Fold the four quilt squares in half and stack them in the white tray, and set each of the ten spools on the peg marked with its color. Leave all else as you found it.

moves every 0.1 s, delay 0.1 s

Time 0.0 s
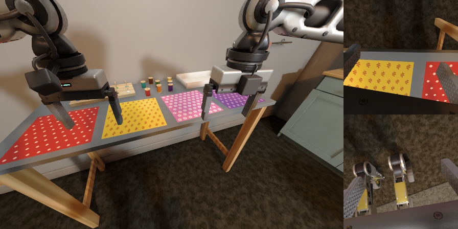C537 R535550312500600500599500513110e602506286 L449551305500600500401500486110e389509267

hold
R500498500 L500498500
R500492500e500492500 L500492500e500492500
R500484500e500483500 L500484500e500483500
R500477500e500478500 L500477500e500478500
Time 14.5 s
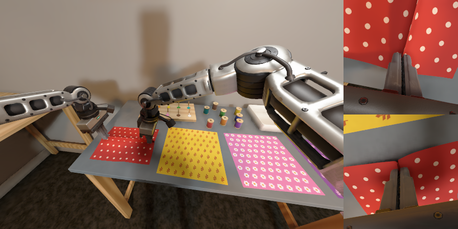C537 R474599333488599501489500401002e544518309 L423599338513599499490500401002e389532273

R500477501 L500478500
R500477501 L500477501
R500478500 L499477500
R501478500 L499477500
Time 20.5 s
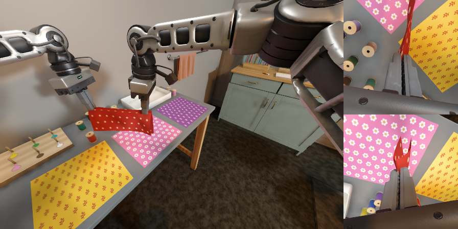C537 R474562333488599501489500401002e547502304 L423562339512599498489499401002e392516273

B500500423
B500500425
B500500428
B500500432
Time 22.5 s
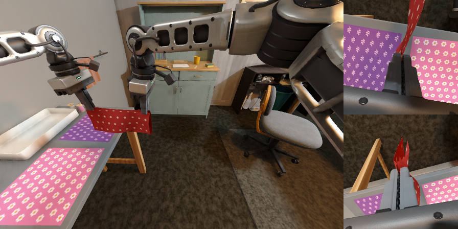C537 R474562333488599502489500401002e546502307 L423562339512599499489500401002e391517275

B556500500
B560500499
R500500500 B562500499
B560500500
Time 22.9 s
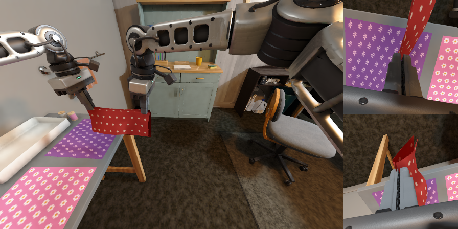C537 R474562333488599501489500401002e546502307 L423562339512599498489500401002e391516276

B555500500
B547500499
L500499499500500500500 B538500499
B526500500
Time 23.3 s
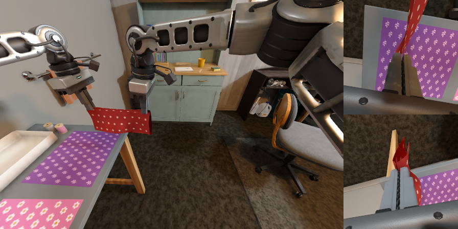C537 R474562333488599501489500401002e546502303 L423562339512599498489499401002e391516272

B513500500
B503500502
B500500508
B502500516
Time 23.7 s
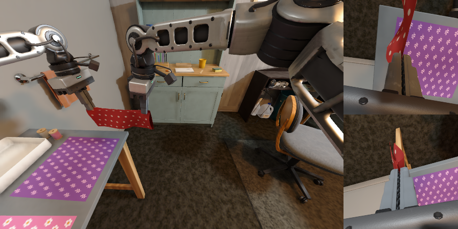C537 R474562333488599501489500401002e546502304 L423562339512599498489499401002e391516273

B504500524
B506500532
L499500499 B507500539
R499500500 B508500546
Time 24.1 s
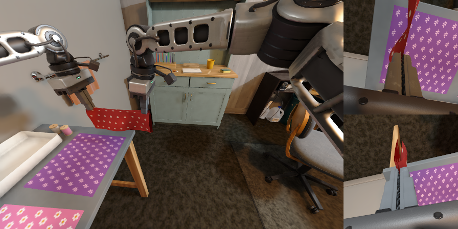C537 R474562333488599501489500401002e545502305 L422562339512599498489499401002e390517271

B509500553
B510500558
L499500500 B511501563
B512501568
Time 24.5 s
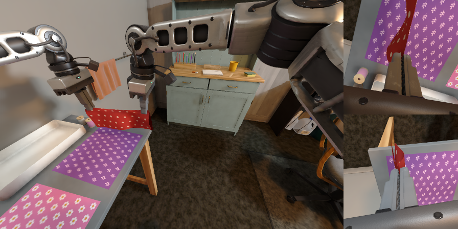C537 R474562333488599501489500401002e544502305 L422562339512599498489499401002e389517270

R499500500500499500500 B512501573
L499500500500499500500 B512501576
R500500499 B513501579
B513501580
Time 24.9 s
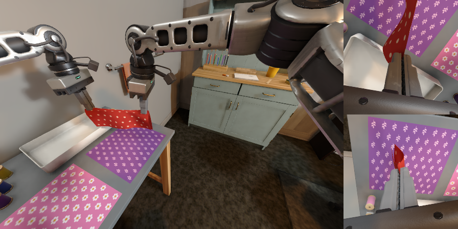C537 R474562333488599501490500401002e546502304 L422562339512599498490500401002e391517272

R500500500 B513501581
L500500499 B513501582
B514501582
B513501580
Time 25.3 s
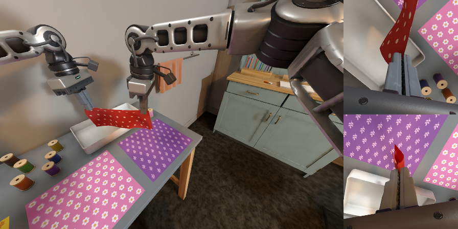C537 R473562333488599501490500401002e543502306 L422562338512599498489500401002e389517270

B513501578
B512501575
B512500571
B511500567
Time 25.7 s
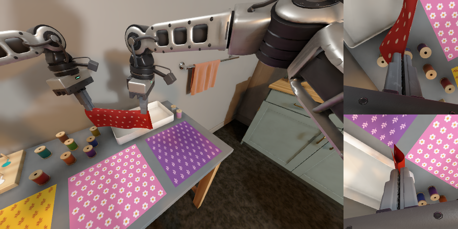C537 R474562333488599501490500401002e546502304 L422562338512599498490500401002e391517272

B510501563
B509501557
L500500500 B509500551
B508500544
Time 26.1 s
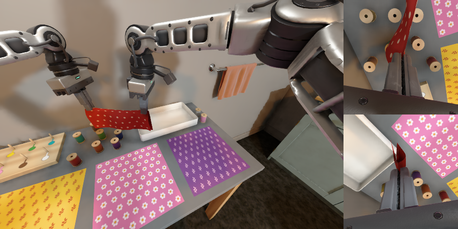C537 R474562333488599501490500401002e545502305 L422562338512599498490500401002e390517271

R502500500 L501500501 B506500537
R501500500 B504500530
B503500522
L501500500 B503500514
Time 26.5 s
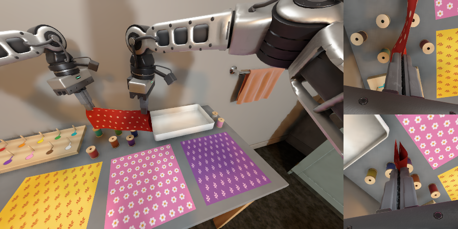C537 R474562333488599501490500401002e546502304 L422562339512599498489500401002e391517273

R501500500500501500500 L501500501 B502500507
hold
R501500500500500500500
hold
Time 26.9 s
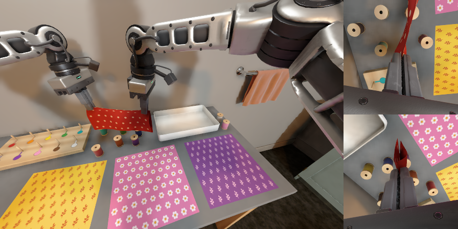C537 R474562333488599501489500401002e547502304 L423562339512599498490499401002e391517273

L500500500
hold
hold
L500500500
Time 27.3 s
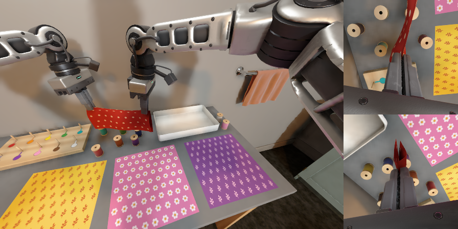C537 R474562333488599501489500401002e547502304 L423562339512599498489499401002e391517273

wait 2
R503500502 L503500501
R507500505501499500500 L507500503501499500500
R514500511502497500500 L514500507502497500500
R519500516503496500500 L520500509503496500500
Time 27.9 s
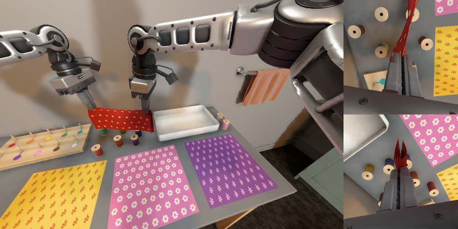C537 R476562335488599502490501400002e549502304 L425562340512599499491501400002e393516274

R524501519503496500500 L524500512503496501500
R527500521504495500500 L527500513504495501500
R528500523504495500500 L529500513504495500500
R528500522504495500500 L529500513504495500500
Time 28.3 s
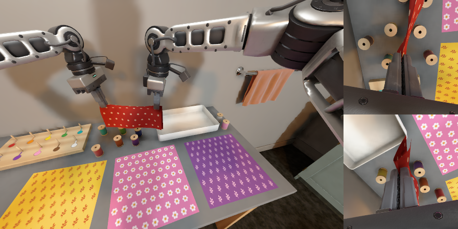C537 R488562345487599507498507400002e558504305 L437562346511599506498506400002e398516279

R528500523504495500500 L528500514505495500500
R528500523504495501500 L528500514505495500500
R528500522504495500500 L529500514504495500500
R528500522504495500500 L529500514504495500500
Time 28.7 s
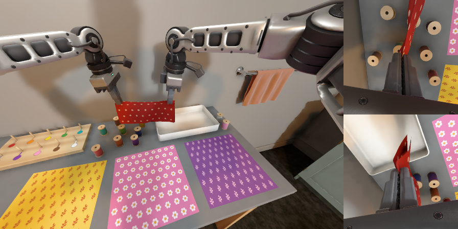C537 R499562353486598511505512401002e566506305 L448562351510599512505512401002e406515284

R528501523504495500500 L528500513504495500500
R527500522504495500500e513503498 L528500513504495500500
R527500522505495500500e513502497 L529500513505495500500
R528500522505495501500 L528500513505495500500
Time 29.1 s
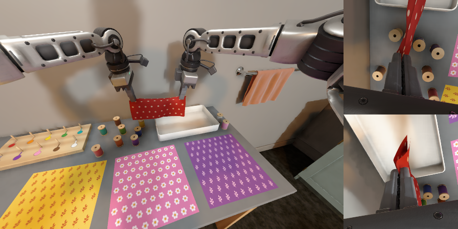C537 R512562363485598516512518402002e572508304 L461562357509598519512518402002e416514288

R528500523504495501500 L528500514504495500500
R527500523504495500500 L528500514504495501500
R527501522504496500500 L528501514504495501500
R526502522504496500500 L527502515505495500500
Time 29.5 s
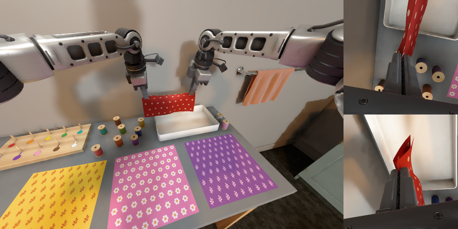C537 R525562374482596521520525405002e577511304 L475562364506596526520524405002e428514292

R524506524506496501500 L524506517506497501500
R521511524507498501500 L521511519507498501500
R517516522507499501500 L517516520508499501500
R512520520507500502500 L512520519507500502500
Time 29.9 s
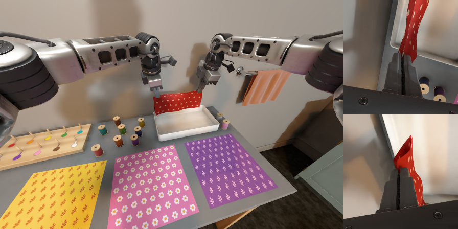C537 R535567384480594529523533409002e579516304 L485567372504593535523534409002e439518295

R507523514505500501500 L507522514504500501500
R504522508 L504522508502500500500
R501516504 L501517504
R500511501 L500511501
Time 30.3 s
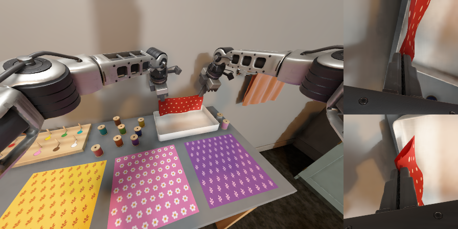C537 R537575388479592533523537410002e580522305 L487575376503592539523537410002e443523296

R500505500 L500505500
hold
hold
R500500500
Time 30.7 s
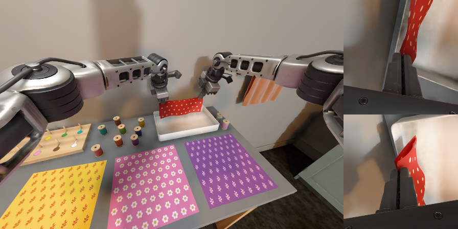C537 R537577389479592533523538410002e580522306 L487577376503592539523537410002e443524296

hold
hold
hold
hold
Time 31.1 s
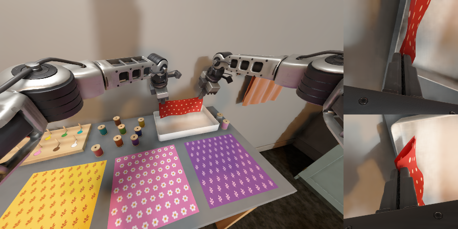C537 R537577389479592533523537410002e580522306 L487577376503592539523537410002e443524296

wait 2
R500501500 L500501500
R500503500 L500503501
R500507500 L500506501
R501509500 L500509499
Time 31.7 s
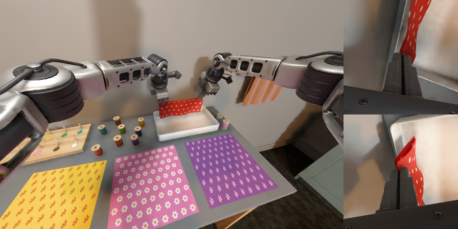C537 R537579389479592533523537410002e580523306 L487579376503592539523537410002e444525296

R501510497 L501510496
R501509494 L501509494e495497500
R503509491 L502508492
R504508490 L503507490
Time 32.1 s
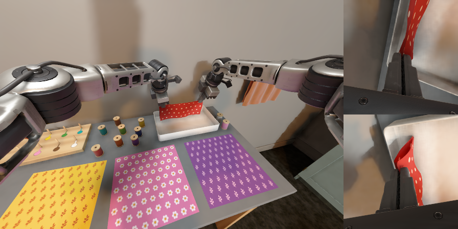C537 R538583386479592533523538410002e582524305 L488583373503592539523537410002e441525296

R503508489 L503508489
R502507489e509496495 L502508489
R502507490 L502508489
R503508489 L502508489
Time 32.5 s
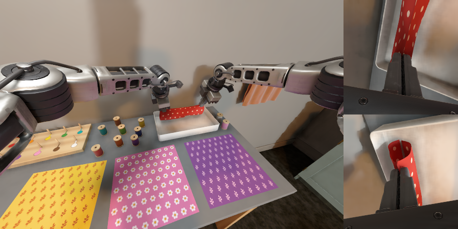C537 R539586382479592533523538410002e587523302 L489586369503592539523538410002e438524296

R503509489 L502509489
R503508489 L503509489
R502508489 L503508490
R503509490 L502508490
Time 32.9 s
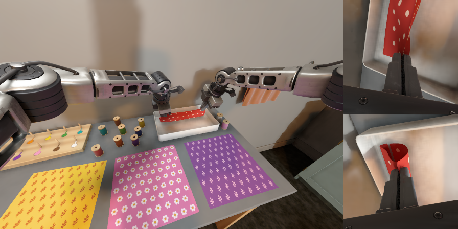C537 R540590377479592533523538410002e591524300 L490590364503592539523538410002e436524296

R503509490 L502509490
R503509490 L502509490
R502509490 L503509490
R502510490 L503509490
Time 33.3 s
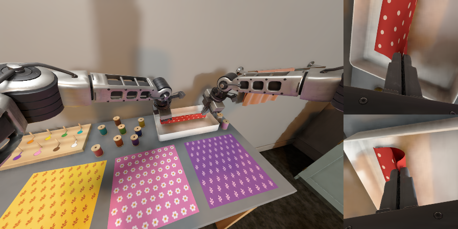C537 R541594372479592533523538410002e594524298 L491594359503592539523537410002e434524295

R503510490 L502510490
R503509490 L502510490
R503509490 L502509490
R502509490 L502509491
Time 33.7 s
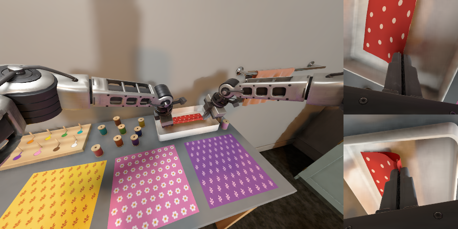C537 R542599367479592533523538410002e597525296 L492598355503592539523538410002e433525295

R502508492 L502508491
R502507493 L502507492
R501506495 L501505495
R501503497 L501503497
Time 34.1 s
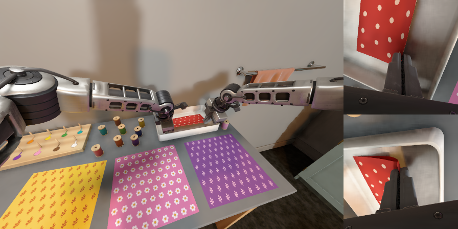C537 R543601365479592533523537410002e599526295 L493601352503592539523537410002e433526295

hold
R500500500
L500500500
hold
